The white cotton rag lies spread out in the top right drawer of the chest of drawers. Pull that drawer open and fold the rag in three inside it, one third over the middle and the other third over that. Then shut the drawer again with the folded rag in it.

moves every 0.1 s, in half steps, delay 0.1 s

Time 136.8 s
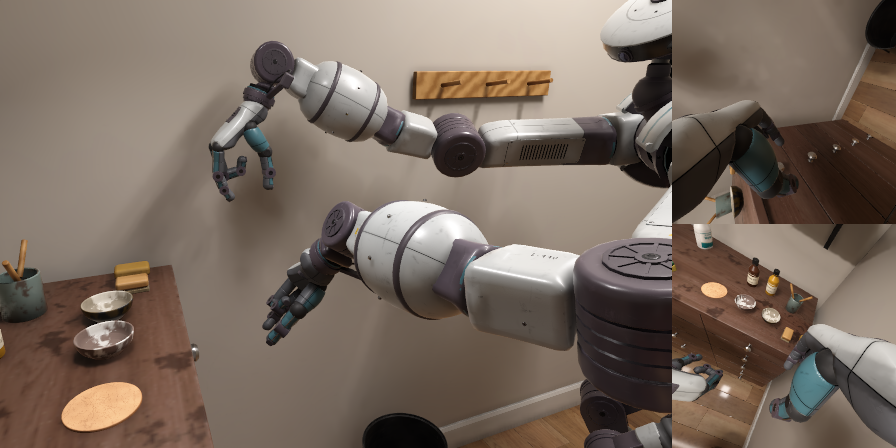C518 R456555490522598499408520467038t521518653i521598655m509554592e569540523 L472611447437573472520480404038t522482653i522402655m509445593e566549340

hold
hold
hold
hold
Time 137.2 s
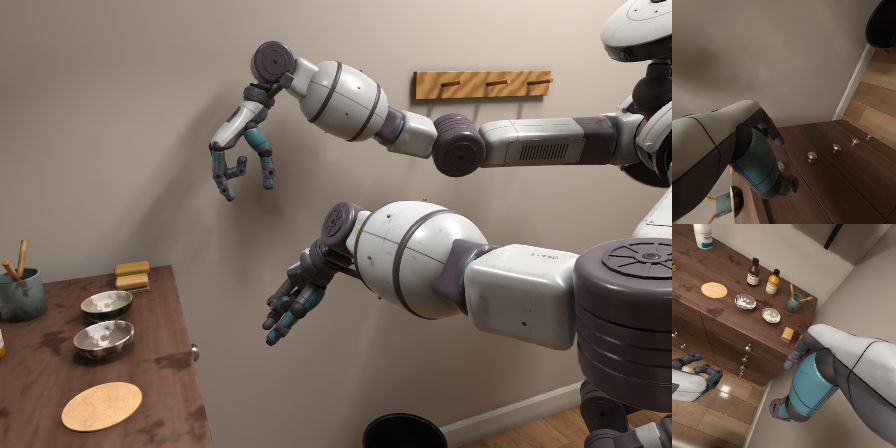C518 R456555490522598499408520467038t521518653i521598655m509554592e569540523 L472611447437573472520480404038t522482653i522402655m509445593e566549340

hold
hold
hold
hold
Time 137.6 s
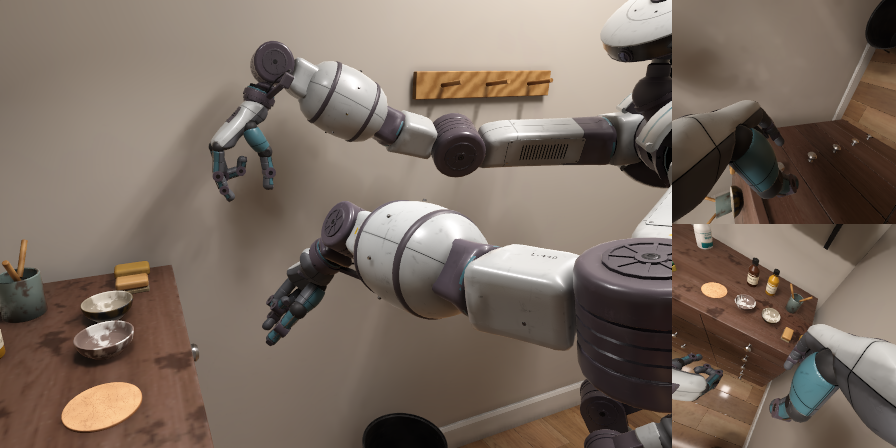C518 R456555490522598499408520467038t521518653i521598655m509554592e569540523 L472611447437573472520480404038t522482653i522402655m509445593e566549340

done
